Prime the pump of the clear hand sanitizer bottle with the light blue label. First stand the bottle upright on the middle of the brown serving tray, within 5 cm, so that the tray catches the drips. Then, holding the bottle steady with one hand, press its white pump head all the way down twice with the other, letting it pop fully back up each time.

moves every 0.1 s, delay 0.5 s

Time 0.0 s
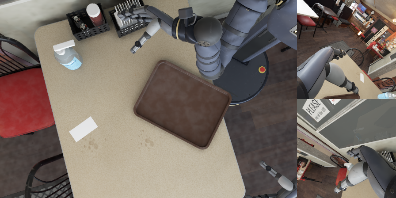C585 R486676313413533465470520593096t515488623i521606624m504606625r487607622l472604602e558733298 L583706200414532539539493592096t515512623i521394624m504394625r487393622l472396602e677745245

hold
Rt500499499i500502499
Rt500492497i500509496m500505498r500503499
Rt499485492i500515492m500514492r500509495l499505497
Rt501479487i500522485m500517489r500515490l499511492
Rt501483487m500516488r500517488l498518484
Rt498490491i500511490m500509492l499514487
Rt500495495i500506494m500508493r500508494
Rt500498497r500506495l499504495
Ri500501498r500504496l499503496
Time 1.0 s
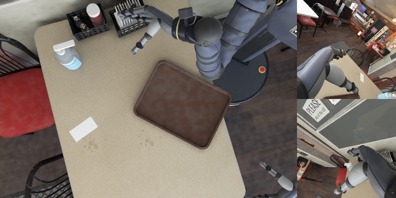C585 R486676313413533465470520593096t515481620i521611622m504611623r487610620l472605602e558733298 L583706200414532539539493592096t515512623i521394624m504394625r487393622l472396602e677745245

R500503500 L500503500
R500510500e500510500 L500509500e500509500
R500517500e499518500 L500518500e500518500
R500522500e501522500 L500523500e500522501
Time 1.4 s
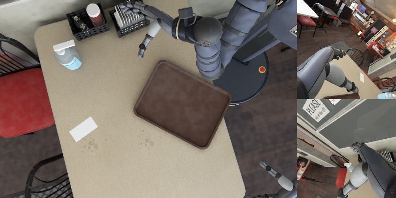C585 R486676313413533465470520593096t514464608i521629609m504627611r487627608l470622587e558733298 L583706200414532539539493592096t515512623i521394624m504394625r487393622l472396602e677745245

R500524500e503523501 L500524500e501522502
R500522500e501522501 L500521500e501521501
R500515500e497516498 L500515500e499518498
R500507500e496508497 L500507500e498511497
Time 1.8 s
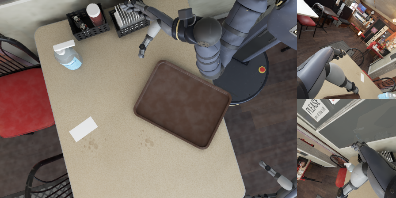C585 R486678313413533465470520593096t515464606i521630607m504631608r487631605l470623586e559735298 L583708200414532539539494592096t515512623i521394624m504394625r487393622l472396602e677746246

hold
hold
hold
R501500501
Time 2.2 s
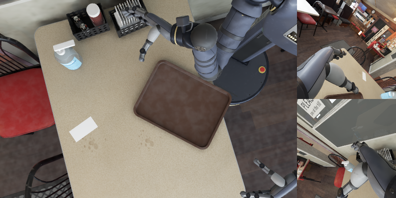C585 R486689313413533465470520593096t515464606i521630607m504631608r487631605l470623585e559745299 L583718200414532539539493592096t515512623i521394624m504394625r487393622l472396602e678756246

R500501501t500503503i500497503m500496503r500497503l501496504
R495508503501500500500t500510509i500489509m500489509r500489509l502495506e495508511 L500500500
R489516506502499500500t500508507i500498501m500498500r500494505l501498502e490517523
R482527510502498499500t500501500i500498501m500498501r500498501l501497503e495523528
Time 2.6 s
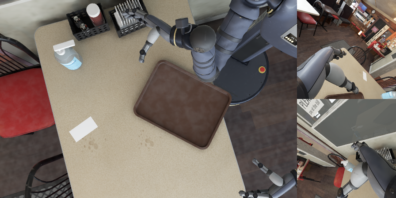C585 R486690313413533465470520593096t515464606i521630607m504631608r487631605l470623585e558747298 L583720200414532539539493592096t515512623i521394624m504394625r487393622l472396602e677759245

R477535513503498499500t500501500i500496503m500496503r500497502e498528536
R475539514504498499500i500497503m500497504e497531547
R474542515504498499500i500497503m500496504l500499501e495529557
R474542516504498499500t500502502i500497502m500497502e494525563
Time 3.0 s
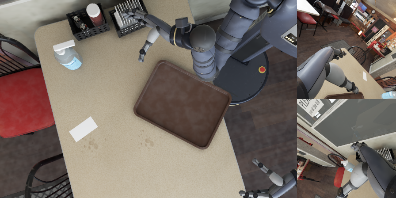C585 R485692314413534465470520593096t515466609i521627610m504627611r487627608l471619590e557748300 L583720200414532539539493592096t515512623i521394624m504394625r487393622l472396602e677759245

R474542516504498499500e500520553
R473542515504498499500t500502502e508514538
R474542514505498499500t500502502
R474541514505498499500t500506503i500496502m500497501
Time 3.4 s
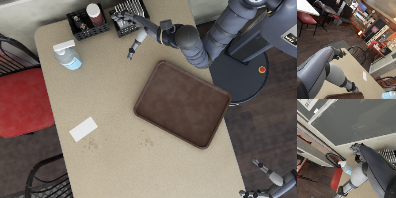C585 R476706319414536464468516593096t515471612i521621614m504622615r487621612l472616593e556760316 L583720200414532539539493592096t515512623i521394624m504394625r487393622l472396602e677759245

R474542515504498499500t500501500i500500501m500501500
R473542515504498499500i500501500m500501500
R473542515504498499500e506503511
R473542514505498499500
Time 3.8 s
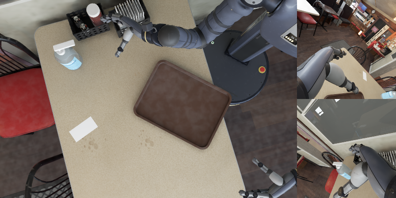C585 R464725326416540464465511593096t515473614i521619616m504619617r487620613l472616593e557769339 L583720201414532539539493592096t515512623i521394624m504394625r487393622l472396602e677759245

R473542512505498499500
R470541507
R468539501501500499500
R466535493
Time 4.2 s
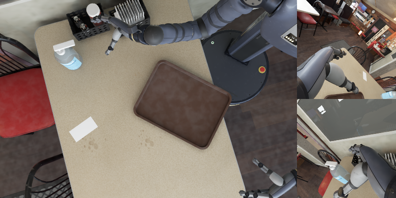C585 R452744333418544464462505592096t515476616i521618617m504619617r487620613l472616593e561772350 L583720200414532539539493592096t515512623i521394624m504394625r487393622l472396602e677759245

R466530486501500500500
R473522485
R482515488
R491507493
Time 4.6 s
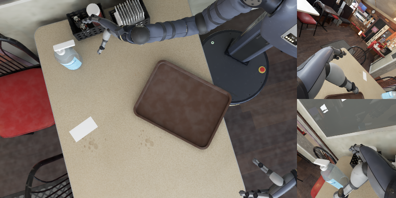C585 R440763338419547464460501591096t515475615i521619616m504620617r487620613l472616593e560772355 L583720200414532539539493592096t515512623i521394624m504394625r487393622l472396602e677759245

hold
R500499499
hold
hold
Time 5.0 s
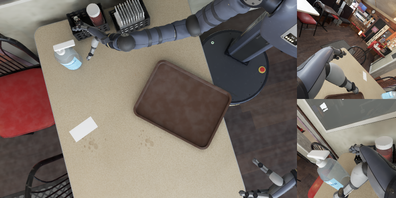C585 R426776335420548465460500592096t515475615i521619616m504620617r487620613l472616593e551768350 L583720200414532539539493592096t515512623i521394624m504394625r487393622l472396602e677759245

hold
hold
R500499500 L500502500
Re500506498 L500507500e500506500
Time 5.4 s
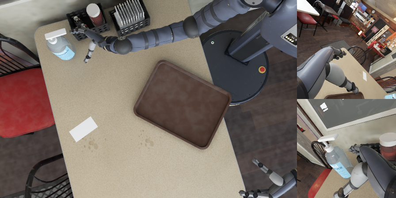C585 R424778334419548465460500592096t515475615i521619616m504620617r487620613l472616593e549767349 L583720200414532539539493592096t515512623i521394624m504394625r487393622l472396602e677759245

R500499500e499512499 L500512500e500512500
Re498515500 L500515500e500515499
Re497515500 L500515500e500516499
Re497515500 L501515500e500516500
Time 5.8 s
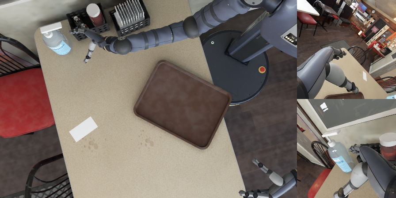C585 R423778334420548465460500592096t515475615i521619616m504620617r487620613l472616593e549767349 L583720200414532539539493592096t515512623i521394624m504394625r487393622l472396602e677759245

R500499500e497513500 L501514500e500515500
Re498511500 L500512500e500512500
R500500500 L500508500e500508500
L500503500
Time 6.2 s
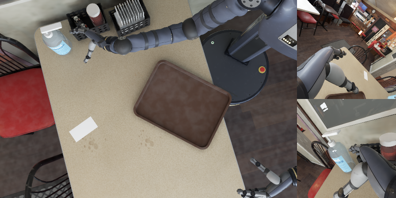C585 R423778333420548465460500592096t515475615i521619616m504620617r487620613l472616593e548771348 L583726200414532539539493592096t515512623i521394624m504394625r487393622l472396602e677763245

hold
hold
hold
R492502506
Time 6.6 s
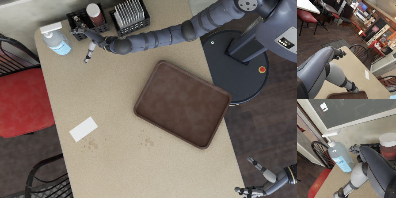C585 R423778333420548465460500592096t515475615i521619616m504620617r487620613l472616593e547777348 L583731200414532539539493592096t515512623i521394624m504394625r487393622l472396602e677770245

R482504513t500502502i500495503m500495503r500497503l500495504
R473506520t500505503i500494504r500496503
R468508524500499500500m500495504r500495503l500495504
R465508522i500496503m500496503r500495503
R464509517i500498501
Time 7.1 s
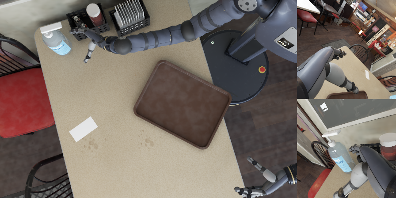C585 R423778334420548465460500591096t515475615i521619616m504620617r487620613l472616593e547777348 L583732200414532539539493592096t515512623i521394624m504394625r487393622l472396602e677771245

R470509508t500501501
R477508499t500505503i500495502m500495502r500495503l500496503
R482507494t500510505i500492504m500494503r500489504l500491506
R486505494t500511505i500491504r500490503
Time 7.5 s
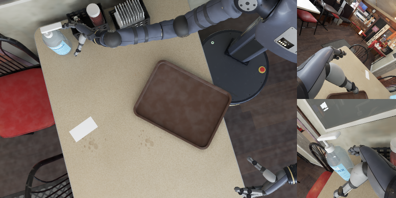C585 R411781343420548464459500591096t515479618i521613620m504615621r487616616l472611597e539772352 L583732200414532539539493592096t515512623i521394624m504394625r487393622l472396602e677771245

R493503496t500503502i500496502m500495501r500496501l500496503
R498502497t500502501i500501499m500495500r500498500l500499501
Rt500502501i500503499
R500501499t500507501i500502499m500493500r500494500l500496502
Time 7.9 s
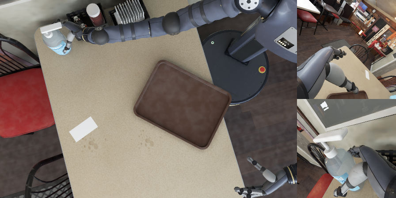C585 R398785346420547464459500591096t515482620i521610622m504610623r487611619l472609599e528762351 L583732200414532539539493592096t515512623i521394624m504394625r487393622l472396602e677771245

Rt500512501m500499501r500487500l501491504 L500500500
Rt500512501
Rt500506501m500498501r500501500l500501500
Rt500508502i500494502m500493500
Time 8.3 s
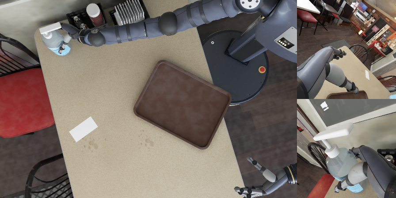C585 R395786344420548464459500591096t515489623i521607623m504604625r488603621l472602603e523756349 L583732200414532539539493592096t515512623i521394624m504394625r487393622l472396602e677771245

Rt500518502i500487504m500491501
Rt501529501i499482504m500488500
Rr500499501
Rt501529498i499484504m500486500r500494501l500498501
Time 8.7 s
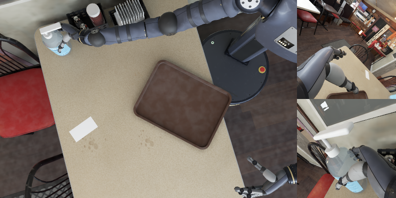C585 R395786344420548464459500591096t515495624i521608623m504604625r487598621l473595607e523756349 L583732200414532539539493592096t515512623i521394624m504394625r487393622l472396602e677771245

Rm500485500r500495501
R500499500i500484504
Rm500487500
hold
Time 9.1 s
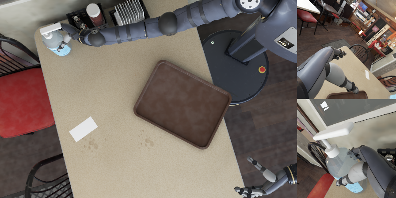C585 R395786344420548464459500591084t515503627i521603624m504602625r487600621l472599605e523756349 L583732200414532539539493592096t515512623i521394624m504394625r487393622l472396602e677771245

R500496499e500496499 L501496499e500497500
R500489499e500489499 L501490500e500490500
R500480500t503531499i500486503r500498500e500483500 L501482500e500483500
R501470501e500481501 L502476500e500478498
R502466502t508532499e501481501 L503474500e499477498
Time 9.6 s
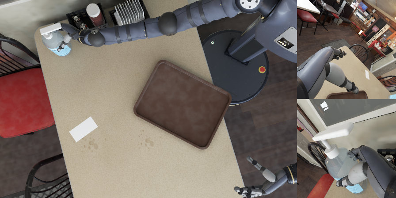C585 R395786344420548464459500591085t515502626i521603625m504600625r487597622l472597606e523756349 L583732201414532539539493592096t515512623i521394624m504394625r487393622l472396602e677771245

R503470501e501481501 L503476500e500478499
R502475500e501480500 L502479500e500480500
R501476500e500480500 L501480500e500480500
R501477500e500480500 L502481500e500480501
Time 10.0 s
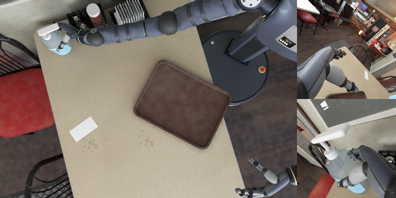C585 R395782344420548464459500591084t511501625i520601625m503600625r487597622l472597606e523752348 L582726200414532539539493592096t515512623i521394624m504394625r487393622l472396602e677766245

R501476500t507532499i500488503m501489500e500479500 L503480500e500480501
R502475500e500480500 L503479500e500480500
R502476501e500481501 L502479500e500480500
R502480501e500480501 L502482500e501481501
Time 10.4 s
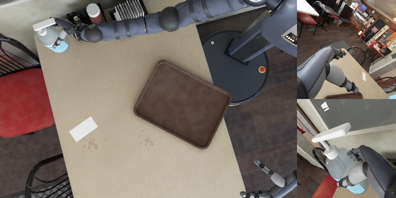C585 R395771344420548464459500591084t513501626i520601625m503600625r487597622l472597606e524743349 L582716200414532539539493592096t515512623i521394624m504394625r487393622l472396602e677757244

R502485500e499480500 L502488500e502484504
L502495500
R502495500t507533499r500498500
hold
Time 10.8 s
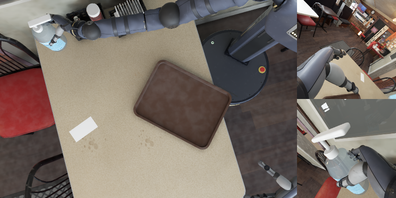C585 R395762344420548464459500591085t513501626i520603625m503599625r487597622l472597606e523734348 L583708200414532539539493592096t515512623i521394624m504394625r487393622l472396602e677748245

hold
Rt507533499r499500500
L502499501
Lt517491502i501493497m500497500
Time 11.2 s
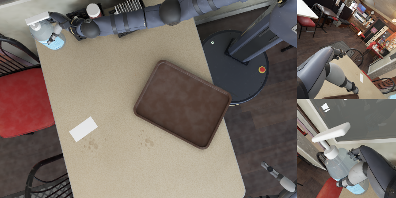C585 R395757344420548464459500591085t514501626i520603625m503599625r487596622l472597606e523727349 L583703200414532539539493592096t515512623i521394624m504394625r487393622l472396602e677741246

Lt548461497i502480490m500484497r499493498l499498499
Lt560431479i504471482m500471491r498479491l496494496
Lt540411459i505468475m500462481r496474486l492488490
Lt501419455i504480482m500469481r496472481l490486487
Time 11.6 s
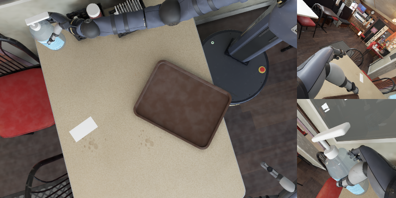C585 R395757344420548464459500591085t514501626i520603625m503599625r486596622l472597606e523727349 L582703200414532539539493592096t515512623i521394624m504394625r487393622l472396602e677741245

Lt482448469i502490489m500484488l492487487
Lt482477487i500497497r499494495l496494493
Ri500488503r501499500 Lt492496499i497507507m500505504r500503502l498497496
Lt494511508i491537523m500547520r501523514l499505504
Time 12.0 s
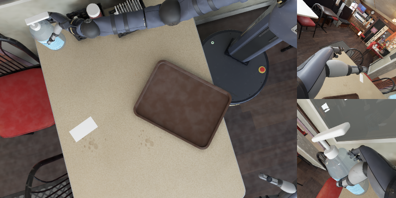C585 R395757344420548464459500591085t514501626i520603625m503599625r486596622l472597606e523727349 L582703200414532539539493592087t560480621i523378616m504379623r487385619l471394601e677741245

Lt488526512i491571527m501592503r504572512l504539514
Lt477540509i495580515m502594470r506594478l513572495
Lt468543497i498554503m502561453r506573452l515570468
Lt475532493i501528496r503532454l506541455
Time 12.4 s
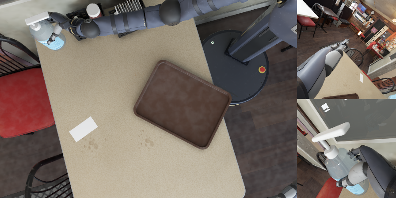C585 R395757344420548464459500591085t514501626i520603625m503599625r486596622l472597606e523727349 L582703200414532539539493592030t562400576i526360601m504350605r483359602l462382591e677741245

Lt486518494i500509498m501504488l504510471
Lt494506497m500501494r500501493l504500489
R503497499 Lt498502499m500500496r500500496l502500496
R511497496 L501501505497501500500t498502499i500502500
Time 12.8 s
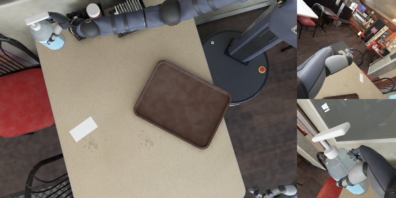C585 R395757344420548464459500591086t515501626i520603625m503599625r487596622l472597606e523727349 L582703200414532539539493592000t543429588i517435629m505447599r488446604l473438601e677741245

R521498491 L499502511494503500500t497502499
R533500485 L497504516492504499500
R543500481 L495505519490505499500
R548500478t505533499i500488503m502490500r500501500 L494506521489506499500
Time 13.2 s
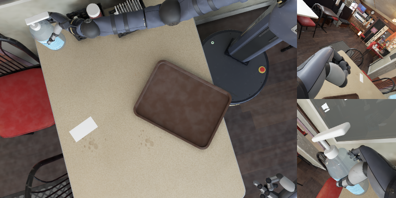C585 R395757344420548464459500591086t515501626i520603625m503599625r487596622l472597606e523727349 L582703200414532539539493592000t524454581i517451625m506456576r490460568l477462562e677741245

R549500478 L494507521489506498500
R549501477 L495507521489505498500
R548501477i500488503r501496500 L494506522489506499500
R548500477 L494506522489506499500
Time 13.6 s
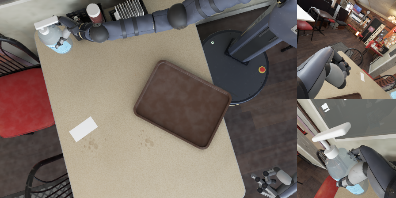C585 R403758340420548464459500591086t515501626i520603625m503599625r487596622l472597606e531736348 L581704205415536539542500591000t521456580i517453624m506456575r490460566l478462560e678742247

R549500477500499501500e533515509 L494506522489506499500
R549501478500495501500t507534499i500489503m501491500r500501500e526512531 L494506522489506499500
R548502479499490501500e521508543 L494505522489505499500
R547502479499487501500e518505544 L493506523490505498500
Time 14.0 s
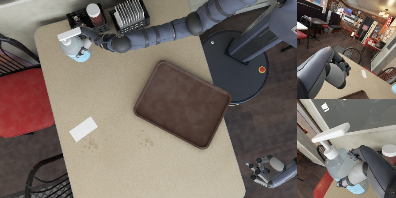C585 R426760329420548464459500591086t513501626i520603625m503599625r487597622l472597606e549749346 L578708215420546539551516585000t521456580i517453624m506456575r490460566l478462560e679744249

R548502479499487501500r500498500e518502539 L493506523489506498500
R548503478499487501500e520501532 L493506522489506499500
R548502477500486501500e516498533 L494507521489506499500
R548502478500486501500t507533499r501500500e515497530 L494506522489506499500
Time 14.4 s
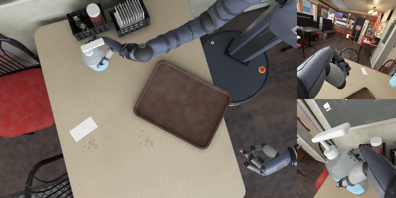C585 R447762318422548460455500589086t514501626i520603625m503599625r487596622l472597606e564756350 L575711225424553538559529576000t521456580i517453624m506456575r490460566l478462560e681746251

R548502479499486501500 L494506522489505499500
R548503479499486501500e514496523 L493506522489505499500
R547502479500487501500e506494524 L493506522489506498500
R547502479500487501500i501490503r499499500e508494519 L493506522489506498500
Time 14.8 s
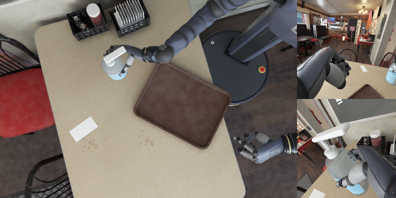C585 R468764308430547446439500579085t514501626i520603625m503599625r487596621l472597606e574757366 L571715235429561535565539565000t521456580i517453624m506456575r490460566l478462560e681747253

R547503479499486500500e513496514 L493507522489506499500
R547503479499486500500 L494508522489506499500
R547502479499487501500e508496511 L493508522490505498500
R547502479499487501500e502495511 L492509521490505498500
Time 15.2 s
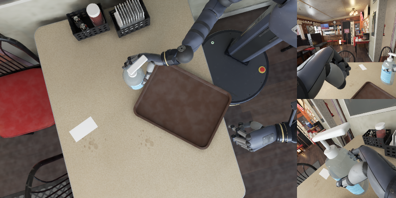C585 R489766297442546432424500565085t515501626i520603625m503599625r488597621l472597606e581756377 L568718244433568529571548551000t521456580i517453624m506456575r490460566l478462560e680747254

R546503479499486501500e498496509 L491510520489506499500
R546504479500486500500e501498505 L490512518489506499500
R545506480500487500500r500501500e506500501 L490513517489506499500e497496494
R541515482499491501500e503501498 L490515515489506499500e498492487
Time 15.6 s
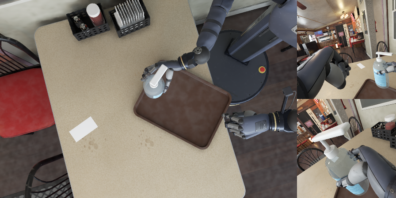C585 R510768287457545422412500548086t515501626i520604625m503599625r487596621l472597606e586754384 L565722254437574523576554536000t521456580i517453624m506456575r490460566l478462560e679748254

R534524485499494500500e498502496 L490516512489505498500e497493490
R520525491t505533499m502490501r501498501e500501495 L489517509489505498500
R508521497500499500500 L488517508490505499500
R503515500 L490514506492505499500
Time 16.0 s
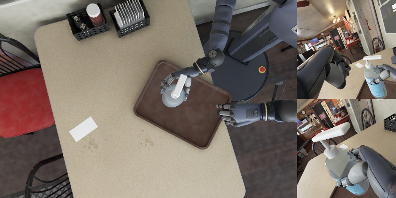C585 R530770276473545415405499530086t515501626i520604625m503599625r487596621l472597606e587753387 L561727262440578516579557520000t521456580i517453624m506456575r490460566l478462560e676748255

R502510501i501490503m501490500r500497500 L494510503494503499500
R501504501 L498505501497501500500
hold
hold
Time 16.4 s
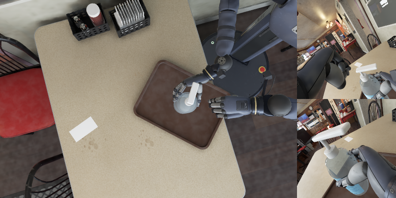C585 R542781270479544413403499523086t514501626i520604625m503599626r487597622l472597606e589754385 L556735266442582507582557503000t521456580i517453624m506456575r490460566l478462560e675745251

hold
Rt506533499i500491503r500499500
hold
L501499500
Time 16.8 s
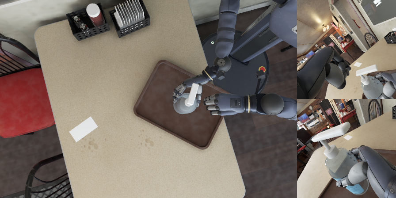C585 R543785270479544413403499523086t515501626i521604625m504599626r487596622l472597606e589754384 L553738268443582503582557496000t521456580i517453624m506456575r490460566l478462560e673744250

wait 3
R500499500t503517501i500495501m501495500r500499500
Rt499500500i500501500m500499500r500501500
Rt500499500m500502500r500502500l500501499
R501498500500498500500t500498500i500503499m500503500r500503500l500503499
R500499500500492500500t501498500i500506497m500504500r500504500l500504498
R498501500501485500500t501492498i501507496m500508498r500512498l500509495
R497503500501482500500t500483493i501513492m500513495r500515495l501510494
R497503499501482500500t500484493i501514491m500511495r500513495
R497502499501482500500t500488494i501514489r500508496l500506495
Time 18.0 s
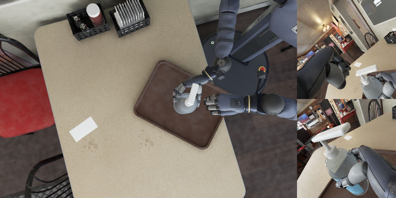C585 R543785270479544413403499522090t514498625i520605624m504600626r487597622l472597606e589754384 L554738268443582503582557496000t521456580i517453624m506456575r490460566l478462560e673744250

R497502499501482500500i500504496l499504497
R498502500501482500500i500495502
R497502500501482500500
R497502499501481500500
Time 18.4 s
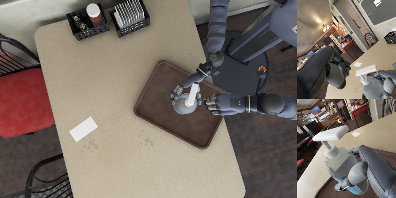C585 R543785270499545411400499500096t515487622i521613621m504611623r487611619l472608600e579751389 L554738268443582503582557496000t521456580i517453624m506456575r490460566l478462560e673744250

R497502498501481500500l500501499
R497502498500482500500i500499501
R498502498500482500500
R498502498501482500500
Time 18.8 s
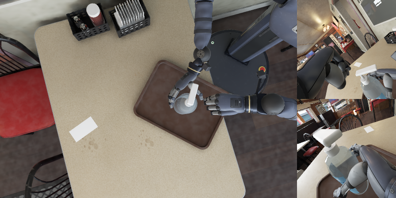C585 R543786269523546414404498473096t515479618i521618616m503615621r487616616l472611597e562745393 L554738268443582503582557496000t521456580i517453624m506456575r490460566l478462560e673744250

R497502498501482500500t500503502i500497502m501496502r500497502l500498501
R497502498501482500500i500499501m501498501r500496503
R498502498501482500500t500511504i500495502m500496501r500494504l499497502e480492484
R498502498501482500500t500505503i500494504m500495503r500495503l499495503
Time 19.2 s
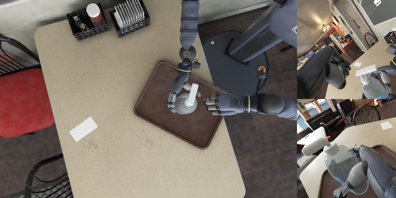C585 R542787269546546424415499447096t515479618i521615619m503615621r487616616l472611598e548738392 L554738268443582503582557496000t521456580i517453624m506456575r490460566l478462560e673744250

R497501498501484500500t500508504i500494504r500495503l499497502
R499500499501490500500t500499501r500495502
Rt500502501i500494502m500495501r500495501
Rt500506502i500495502m500497501
